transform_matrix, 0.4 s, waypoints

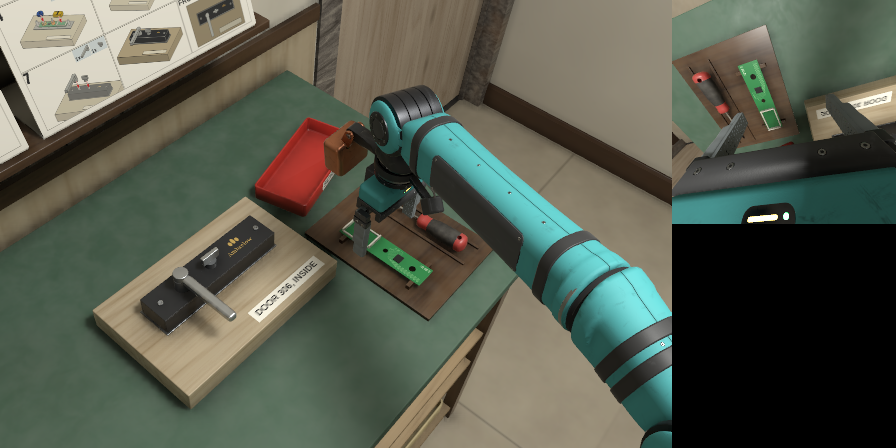R 662 -207 150, 0 0 -100, 0 100 0, 110. Base. Camera 264 424 992, 41 -52 -75, -72 -69 8
matrix: -1.000 0.000 -0.004 0.662 0.000 1.000 0.002 -0.207 0.004 0.002 -1.000 0.150; gripper: 0.110
base: 0.000 0.000 0.000

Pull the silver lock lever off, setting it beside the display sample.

matrix: -1.000 0.000 -0.001 0.658 0.000 1.000 0.002 -0.207 0.001 0.002 -1.000 0.153
base: 0.014 -0.003 0.000
